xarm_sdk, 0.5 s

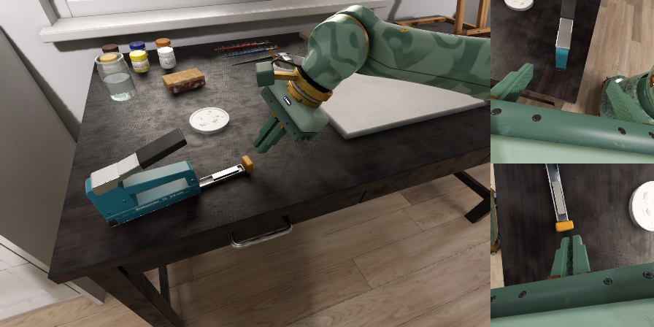R 593 -167 802, 17 45 -88, 95 16 26, 5. L 513 200 907, 11 -76 -64, -99 -11 -4, 110. Camera 277 -26 1107, 66 -22 -72, -32 -95 0
right.set_servo_cartesian([592.8, -166.9, 801.6, 163.3, -23.9, 106.5])
right.set_gripper_position(36)
left.set_servo_cartesian([512.8, 200.0, 906.8, -176.6, -49.8, -86.5])
left.set_gripper_position(850)

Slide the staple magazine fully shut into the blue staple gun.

right.set_servo_cartesian([586.8, -148.8, 770.8, 162.7, -24.7, 106.2])
right.set_gripper_position(57)
left.set_servo_cartesian([512.9, 199.8, 906.7, -176.6, -49.8, -86.5])
